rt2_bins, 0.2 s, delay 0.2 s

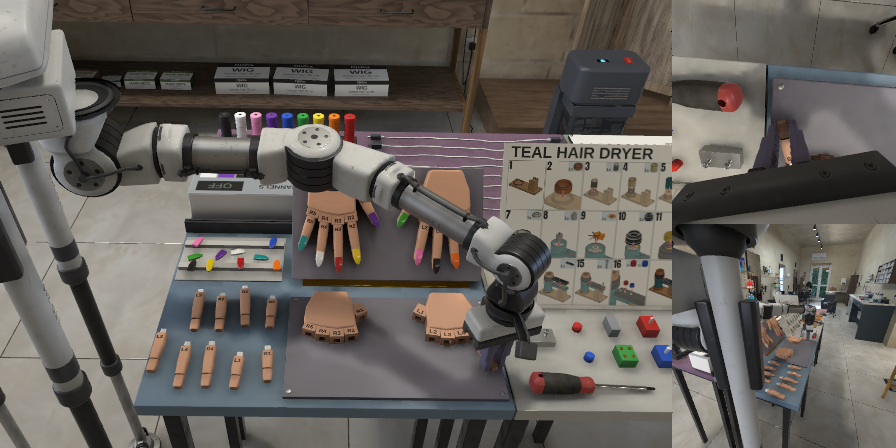R 796 -407 882, 1 0 -100, -100 2 -1, 15. Base. Camera 348 -886 1665, 26 73 -64, 95 -32 2

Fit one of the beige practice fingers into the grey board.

0 128 132 128 128 128 128 255 128 128 128
